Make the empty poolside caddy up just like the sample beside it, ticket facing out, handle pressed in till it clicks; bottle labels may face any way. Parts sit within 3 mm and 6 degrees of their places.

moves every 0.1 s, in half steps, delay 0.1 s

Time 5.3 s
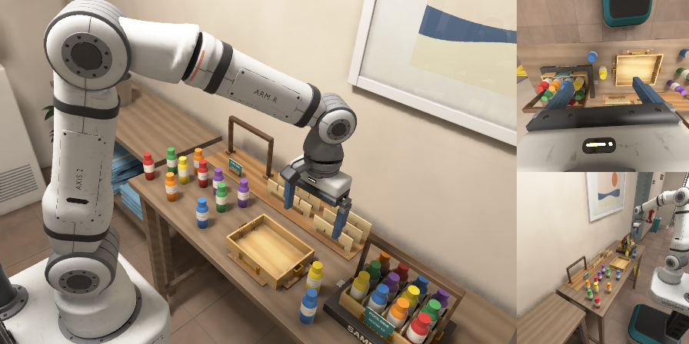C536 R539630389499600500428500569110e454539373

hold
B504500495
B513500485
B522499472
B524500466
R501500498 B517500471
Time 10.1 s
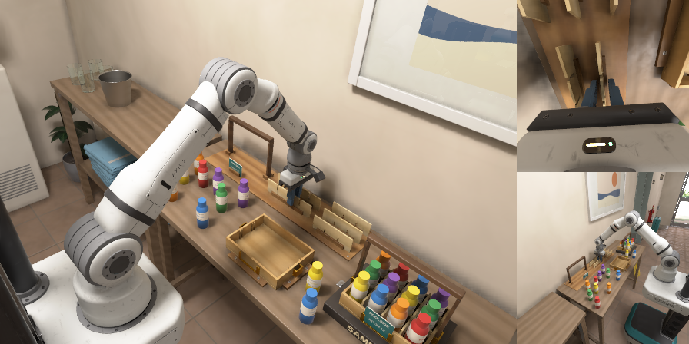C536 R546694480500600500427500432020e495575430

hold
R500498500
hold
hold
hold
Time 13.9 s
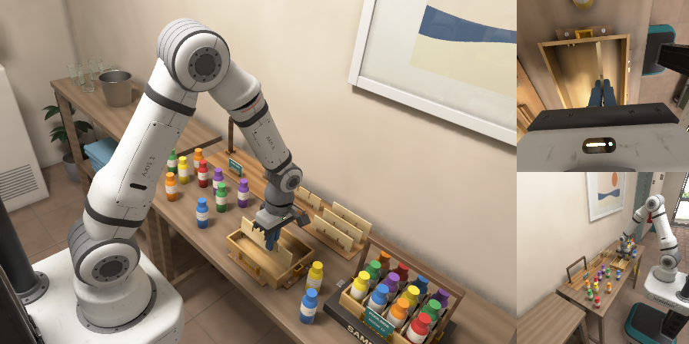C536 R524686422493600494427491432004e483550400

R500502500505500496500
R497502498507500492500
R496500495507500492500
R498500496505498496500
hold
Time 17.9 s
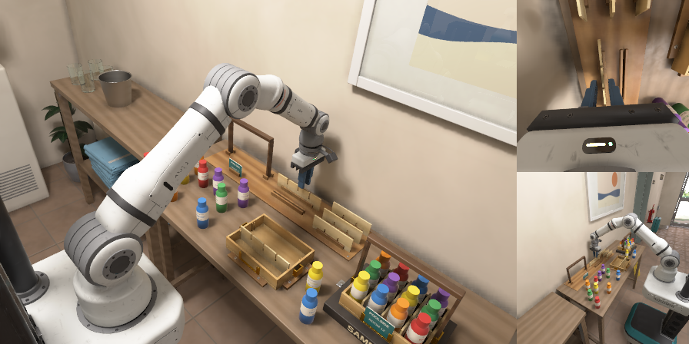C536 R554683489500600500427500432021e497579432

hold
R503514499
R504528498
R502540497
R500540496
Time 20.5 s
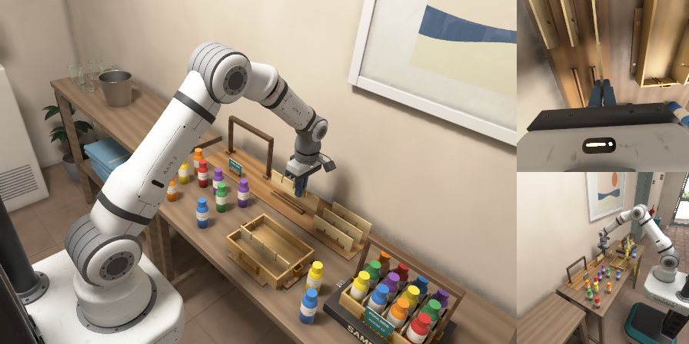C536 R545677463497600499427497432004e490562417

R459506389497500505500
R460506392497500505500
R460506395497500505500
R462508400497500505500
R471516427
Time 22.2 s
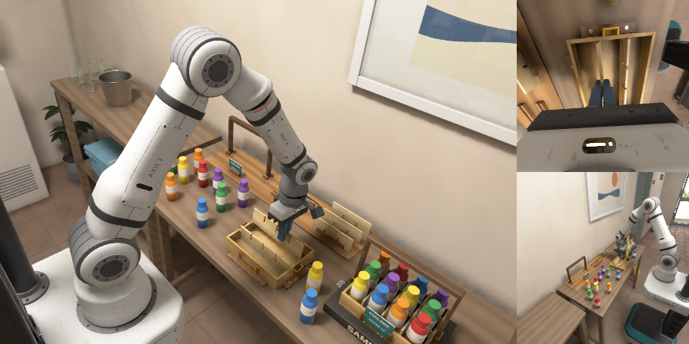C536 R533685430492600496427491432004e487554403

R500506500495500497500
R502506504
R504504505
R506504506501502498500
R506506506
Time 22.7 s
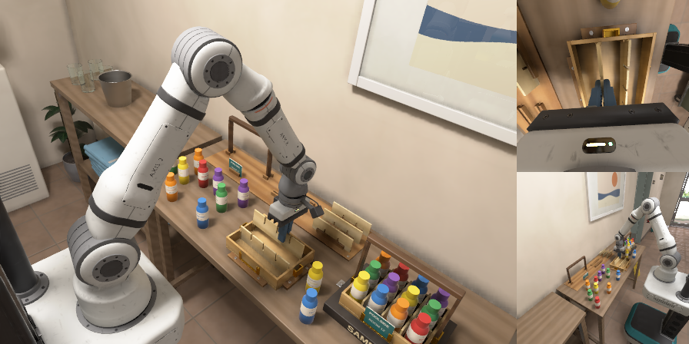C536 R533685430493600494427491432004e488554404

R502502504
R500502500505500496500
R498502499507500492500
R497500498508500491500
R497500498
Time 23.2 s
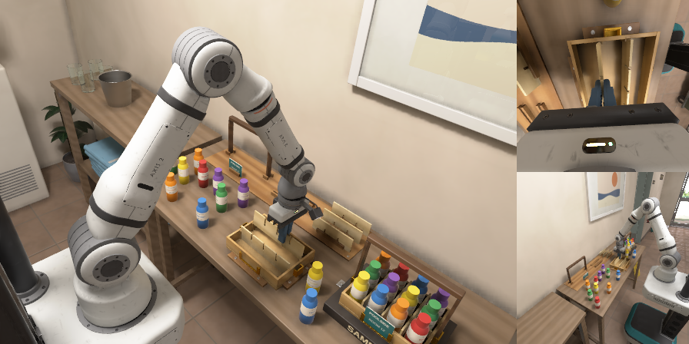C536 R533686430497600497427495432004e486553403

hold
hold
hold
R498512499503500499500
R500522500
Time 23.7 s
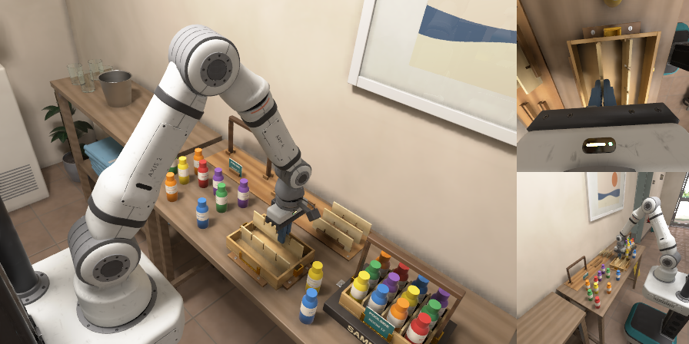C536 R533686430498600498427497432004e486553403

R500528500501500498500
R500526500502500497500
R500520500
R501514498500500500517
R500508500500500500500
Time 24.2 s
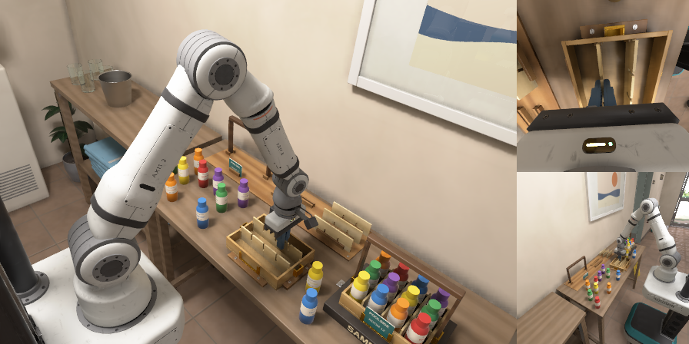C536 R533693430500600500427500432004e490556405

hold
hold
hold
hold
hold
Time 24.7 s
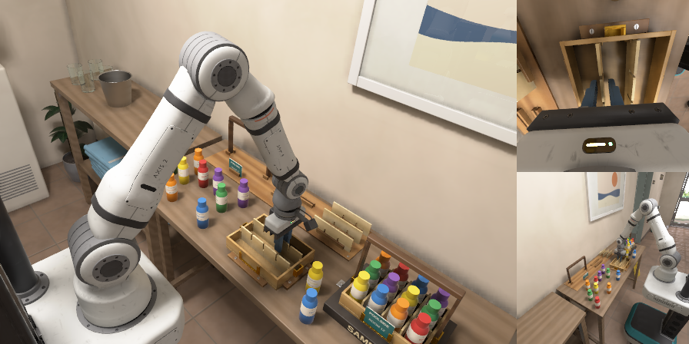C536 R533693430500600500427500432021e490556405

hold
hold
hold
hold
R500474500
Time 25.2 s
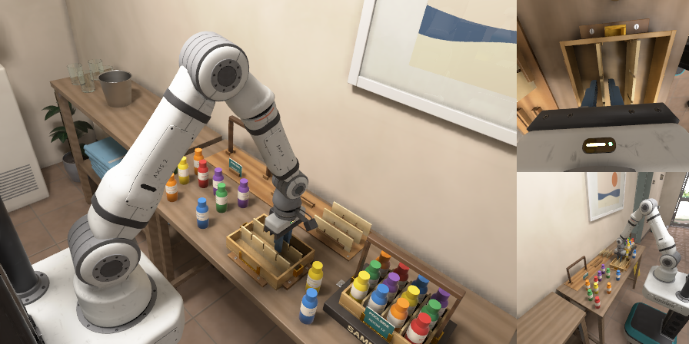C536 R533693430500600500427500432021e490556405

R500448500
R496426507
R490420520500500500497
R481434551
R470456582
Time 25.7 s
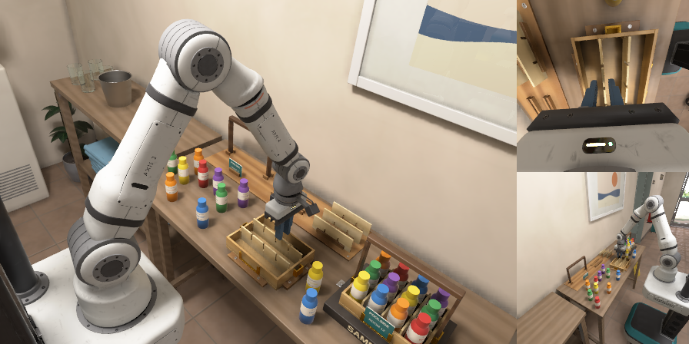C536 R531677435500600500427500432018e479549401

R463478601
R460488606
R459492604
R460492606
R460492606
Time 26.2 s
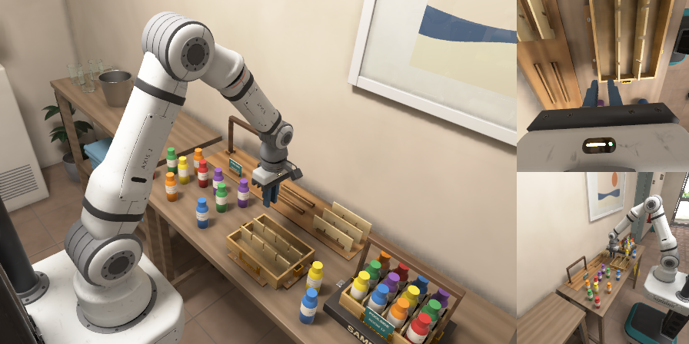C536 R521673461500600500427500432018e474551412

R461492605
R459492604
R459492604
R459492604
R461492605
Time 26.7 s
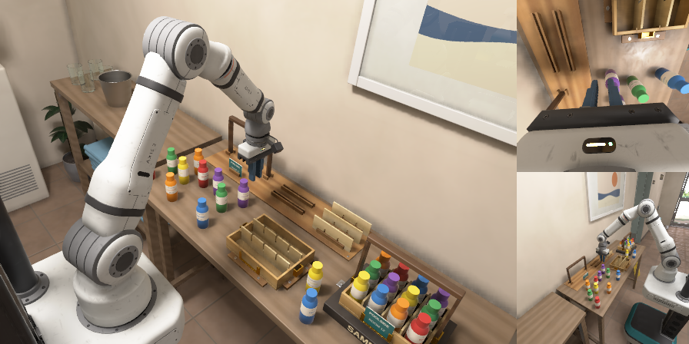C536 R512671486501600499427500432018e471557426

R461490605502500501500
R461492605
R459496604
R461508600
R468536585
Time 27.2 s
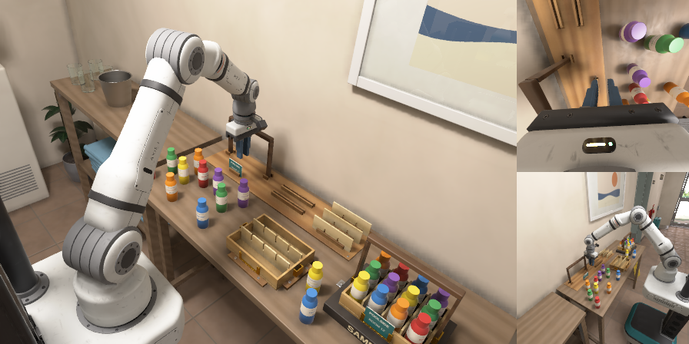C536 R500670516500600500427500432018e468567441

R474560566
R485564537
R494550515
R499528502
hold
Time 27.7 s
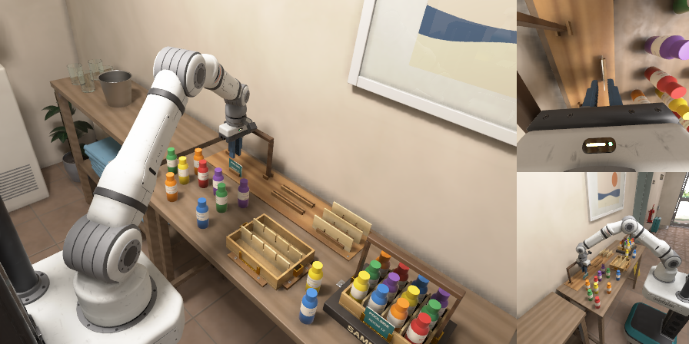C536 R497682525500600500427500432018e468578450

hold
hold
R501498498
hold
R501508498
R500524496
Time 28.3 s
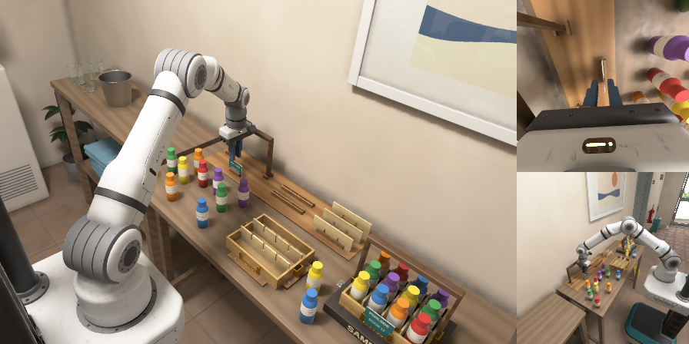C536 R497684525500600500427500432018e468578450

R501534494
R503534495
R503524495
R502512497
hold
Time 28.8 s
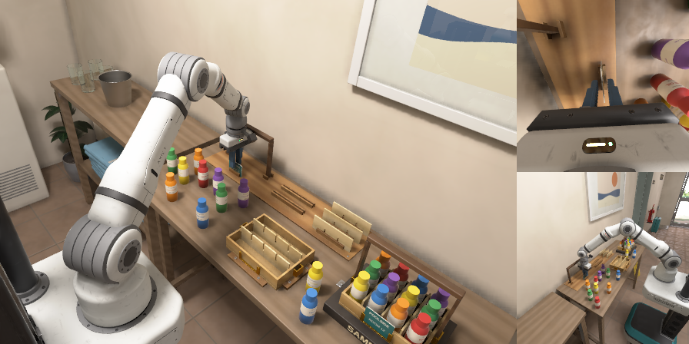C536 R497690524500600500427500432018e469580452

hold
R500500500500500500483
hold
hold
hold
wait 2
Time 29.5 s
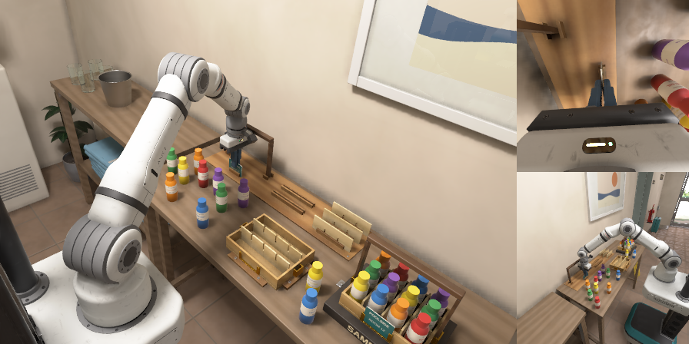C536 R498690524500600500427500432002e469580452

hold
hold
R498478499
R498456499
R500434500
R500424496
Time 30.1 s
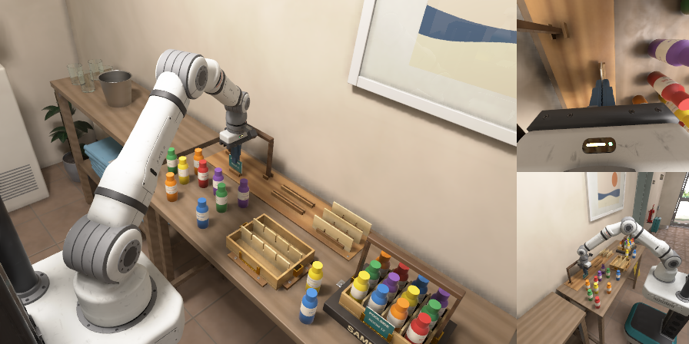C536 R497683524500600500427500432001e468577449

R503410479
R505406456
R508424428
R513454405501500503500
R515480390
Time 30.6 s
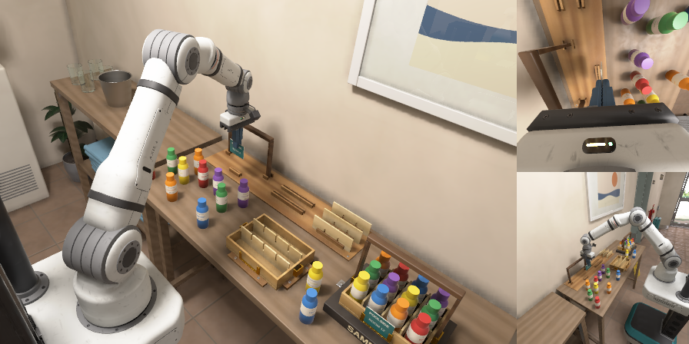C536 R499663510500600501427500432001e466561435

R515492385
R513500384500500500500
R513502384
R516500384501500503500
R515500385
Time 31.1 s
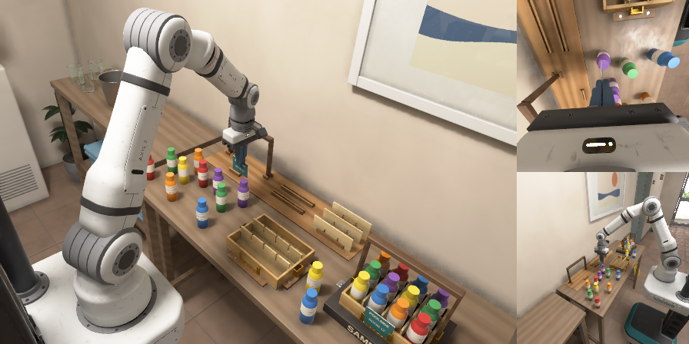C536 R503663480498600502427500432001e464549415

R515500385
R513500384500500500500
R513500384
R514500383500500500500
R515502385
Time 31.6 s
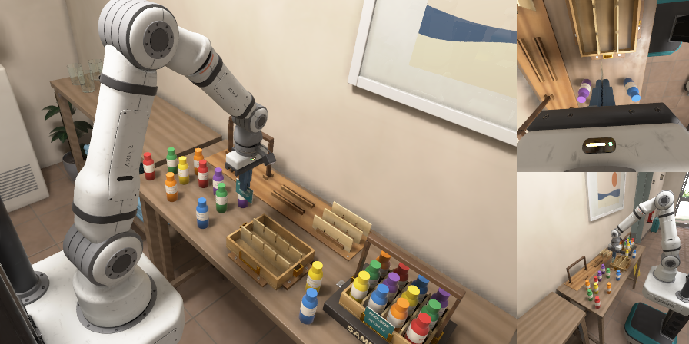C536 R506663450497600503427500432001e460542398

R515502385499500502500
R515506385501500503500
R516516388
R513544405
R510568429
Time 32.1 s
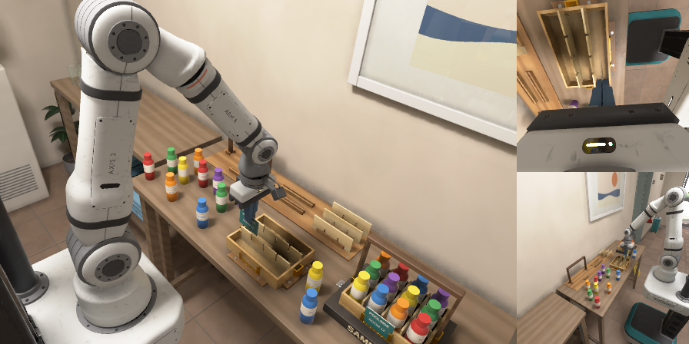C536 R509667421496600505427500432001e459540387

R507570460
R503554483
R500530496
hold
hold
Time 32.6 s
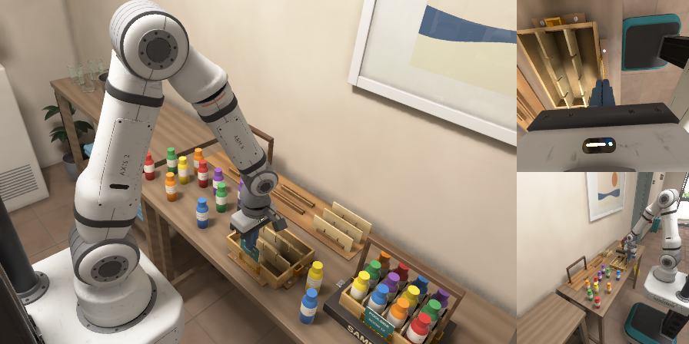C536 R510679416496600504427500432001e468542390

hold
R500508500
R500516500
R502516501
R501510503498500499500
R501504503
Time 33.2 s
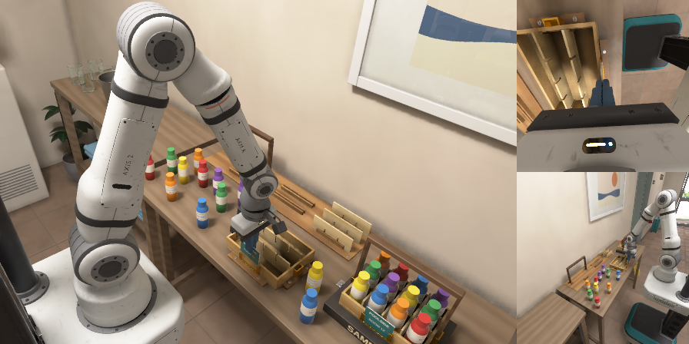C536 R510681416496600504427500432001e470543392

R503502502
R504504500
R503506499502500501500
R503504499
R504502498
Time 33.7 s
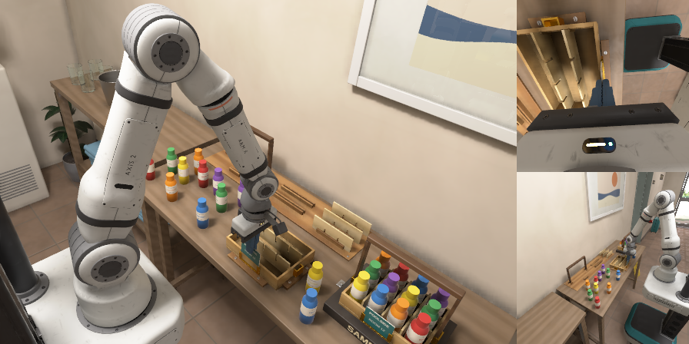C536 R511683416496600504427499432001e472544392

R501504498496500495500
R499506502493500491500
R498504503495500492500
R499500502498500496500
hold
